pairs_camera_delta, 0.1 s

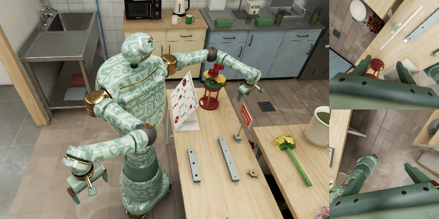R -273 299 839, -2 72 70, -70 49 -52, 110. L 517 -84 1476, 3 56 83, -82 48 -30, 71. Base. Camera 2118, 2 -72 -70

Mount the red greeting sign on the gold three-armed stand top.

R: position x=+0 y=+0 z=+0 | L: position x=+13 y=+23 z=-9 rotation rx=+0.4 ry=+3.5 rz=+7.9
